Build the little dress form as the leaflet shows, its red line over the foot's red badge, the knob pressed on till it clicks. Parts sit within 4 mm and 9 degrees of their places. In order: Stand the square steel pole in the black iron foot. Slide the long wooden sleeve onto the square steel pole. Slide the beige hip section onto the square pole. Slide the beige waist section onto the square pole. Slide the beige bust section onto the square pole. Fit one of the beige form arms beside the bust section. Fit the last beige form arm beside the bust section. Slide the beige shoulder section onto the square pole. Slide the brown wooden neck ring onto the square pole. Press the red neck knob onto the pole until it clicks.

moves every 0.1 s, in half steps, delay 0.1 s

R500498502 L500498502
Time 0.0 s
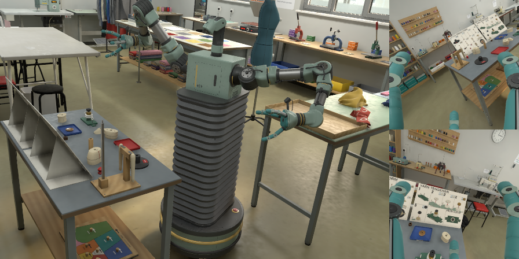C522 R378598798416508446449522583142t500418647i571541647m429541647e430543781 L587640642401507485485488598142t500582647i571459647m429459647e662594705

R501498504
R503500507502500500500
R505500513504500499500
R507500522509500498500
R510500529513500495500e494504499
R515502536516500493500e490508498
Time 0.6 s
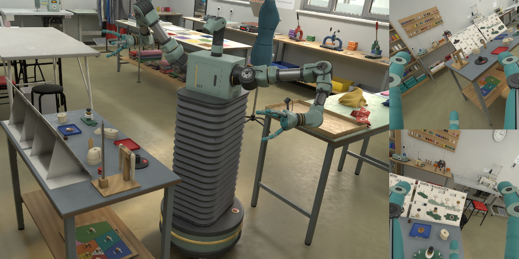C522 R379598800416509447449520584142t500418647i571541647m429541647e430543782 L586640642401507485485487598142t500582647i571459647m429459647e662594705

R521504544520500492500e490508500
R528504551523502491500e493506505
R535502557527502488500e493506505
R542500562530502484500e491506504 L501496504
R549498566531502482500e490508506
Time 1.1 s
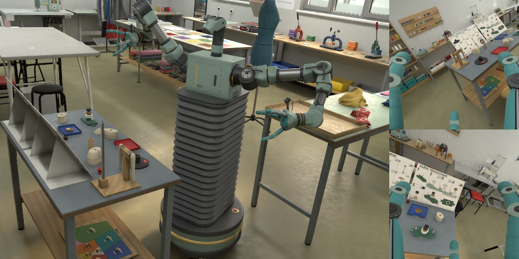C522 R385600811417526451451507587142t500418647i571541647m429541647e429544783 L586640642401507485485487598142t500582647i571459647m429459647e662594705

R559498568533502479500e490508506
R569494570534504475500e490508506
R579490570535506471500e491506504
R587484568534508466500e489508506
R599480563534510465500e489510504
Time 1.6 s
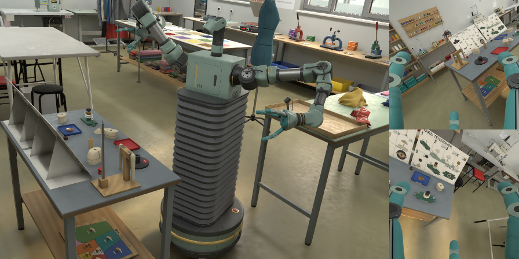C522 R401599827424554464454492588142t500418647i571541647m429541647e427546785 L587640643401507485485487598142t500582647i571459647m429459647e662594705

R607474556533512460500e489510504
R615468546532514458500e489510502
R619460534528516455500e487510501
R622454523526518455500e487510501
R621448508524522454500e487512501
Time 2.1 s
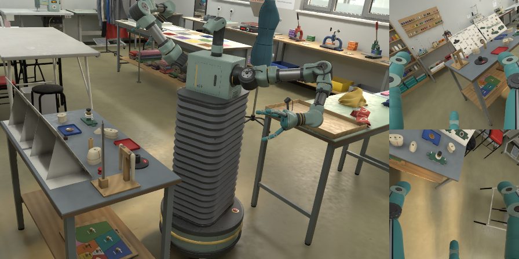C522 R427593839443582489459484590142t500418647i571541647m429541647e425548786 L587640643401507485485487598142t500582647i571459647m429459647e662594705

R620444493520524455500e488512499
R615442478518528457500e488512499
R608442466513530458500e488512499
R598442454511530459500e488512499
R588444443508530463500e488512499
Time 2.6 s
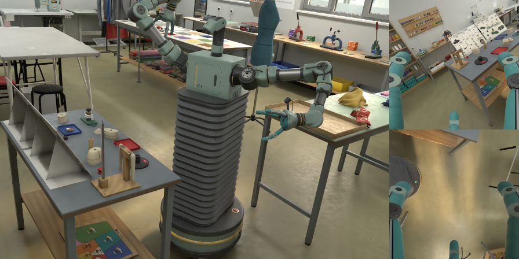C522 R455580835475596512473481594142t500418647i571541647m429541647e422550786 L587640642401507485485487598142t500582647i571459647m429459647e662594705

R577448437507530467500e488512499
R564452432506532471500e488510499
R554458430504530474500e488512499
R542464431503528478500e490510498
R532472437502526482500e492510498
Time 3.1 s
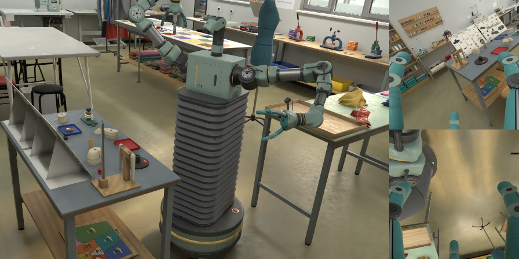C522 R471570821500598521490480597142t500418647i571541647m429541647e420552785 L587640642401507485485487598142t500582647i571459647m429459647e662594705

R525476444501522486500e492508498
R517480452501518488500e494508499
R512484464500514490500e494506499
R507490475499512494500e496506499
R505494485e498502500
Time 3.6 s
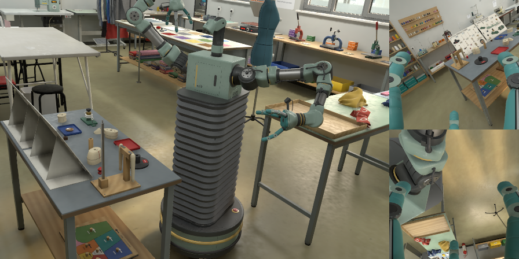C522 R478564807516596521505478597142t500418647i571541647m429541647e418554785 L587640642401507485485487598142t500582647i571459647m429459647e662594705

R501498496e498502500
Re498500500
hold
hold
hold
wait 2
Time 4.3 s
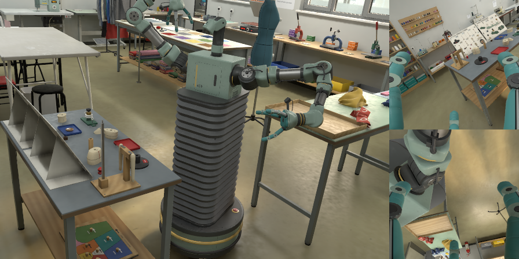C522 R478564805517596521507478597142t500418647i571541647m429541647e418554785 L587640642401507485485487598142t500582647i571459647m429459647e662594705

R499498506
R498498508
hold
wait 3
R502498498498502498500
R505498487495502495500
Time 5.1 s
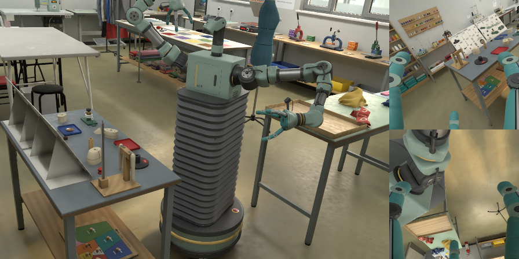C522 R478564806517596521507478597142t500418647i571541647m429541647e418554785 L587640642401507485485487598142t500582647i571459647m429459647e662594705

R509500467488502489500e492508508
R512500445483502484500e488514518
R509500422474506480500e484520527
R501498400465506480500e481522531
R487498381457508480500e478526536
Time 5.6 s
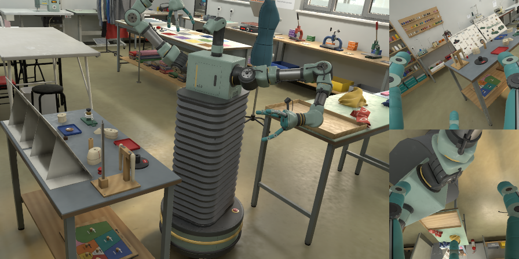C522 R481564795526596511507487599142t500418647i571541647m429541647e416556788 L587640642401507485485487598142t500582647i571459647m429459647e662594705

R465498361452510485500e477532542
R437500349446512492500e474538545
R402504341442514504500e475544550
R366510344441516516500e474548552
R331520357445518527500e474554554
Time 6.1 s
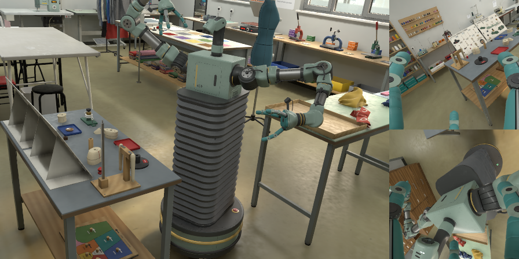C522 R468564757533589468516528595142t500418647i571541647m429541647e410564797 L587640642401507485485487598142t500582647i571459647m429459647e662594705

R302530377453518539500e476556554
R280544401463518549500e478560555
R265558430473518558500e480562553
R263570461486516563500e483564551
R271580491498512565500e485564548
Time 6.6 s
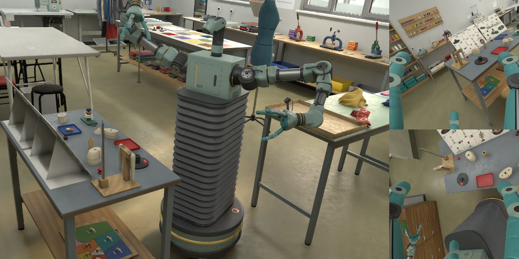C522 R419573731498580440511560579142t500418647i571541647m429541647e405577809 L587640643401507485485487598142t500582647i571459647m429459647e662594705

R288588513509510563500e490564547
R309588530517506561500e493560541
R333584541523504554500e494556536
R361578547527502547500e496550530
R390570546526500539500e498542526
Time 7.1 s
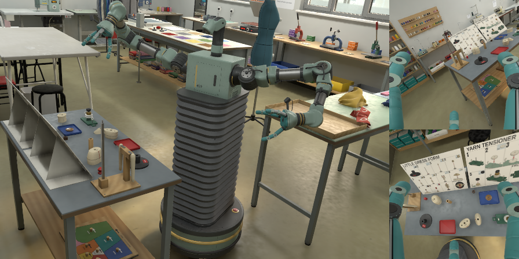C522 R376592734462576447490554584142t500418647i571541647m429541647e402591819 L586640643401507485485487598142t500582647i571459647m429459647e662594705

R418556539524500532500
R442540530520500523500
R467524521513500513500
R485512511
R497502505502500502500
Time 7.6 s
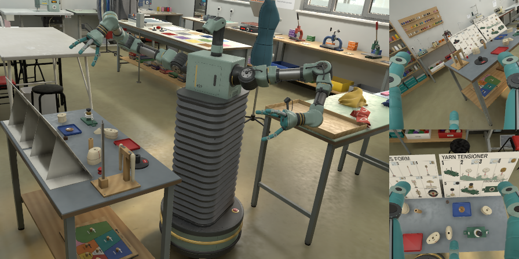C522 R356605743445574460480534592142t500418647i571541647m429541647e402598823 L586640643401507485485487598142t500582647i571459647m429459647e662594705

hold
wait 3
R502496500
R504496499
hold
hold
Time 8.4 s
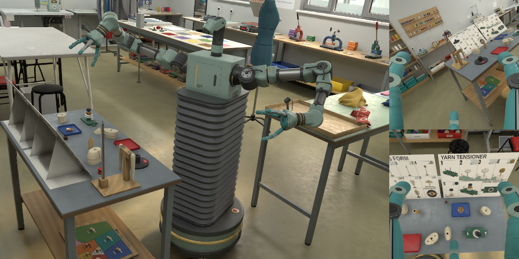C522 R356605742444573461480534592142t500418647i571541647m429541647e402599824 L586640643401507485485487598142t500582647i571459647m429459647e662594705

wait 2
L500496502498500500500
L495494503494504501500
L490492506485508501500
L483490511477512501500e503520495
L477486513469516499500e505526497
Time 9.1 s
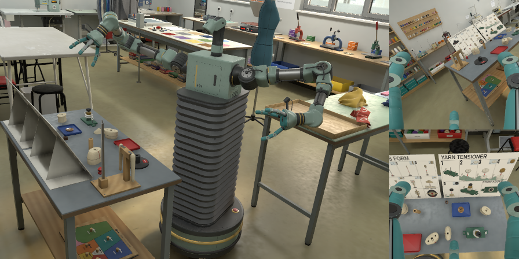C522 R356605742445573461480534592142t500418647i571541647m429541647e402599823 L585640643401506487487491599142t500582647i571459647m429459647e662595704

L472482516459520499500e504532493
L467480519451524500500e503536488
L463478521442528502500e501540484
R500496502 L461476520436530502500e499544477
L459476520428532501500e494544470
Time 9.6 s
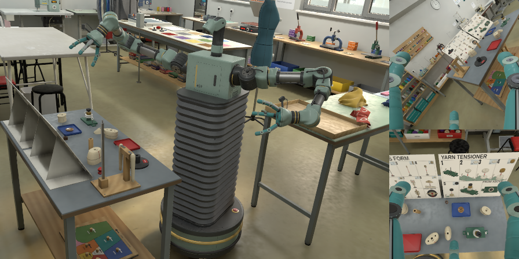C522 R356605742445573461480534592142t500418647i571541647m429541647e402599823 L579636647400505502503525597142t500582647i571459647m429459647e663602703

L457474519420534501500e492540470
L457474517414534502500e489540465
L456472513409534503500e488542463
L459468508405534502500e483532457
L461468502403534501500e480524453
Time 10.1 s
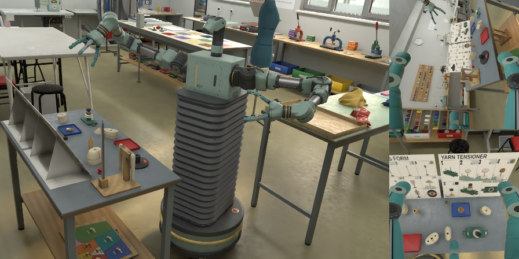C522 R356605742445573461480534592142t500418647i571541647m429541647e402599823 L569631651404513524525577558142t500582647i571459647m429459647e662611696

L462466496402532501500e476514450
L464460488400530501500e476508452
L468456485400530499500e475502454
L472450479402528499500e475496456
L475446476406524498500
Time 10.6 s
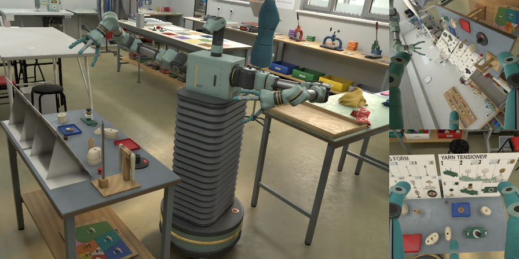C522 R356605742444573461480534592142t500418647i571541647m429541647e402599823 L561625650410533530530594486142t500582647i571459647m429459647e656615686

L477442473409520496500
L481440473415518496500
L485436474421516495500e476480470
Re502496500 L487436475429514495500e479474475
L491438477437510497500e481474482
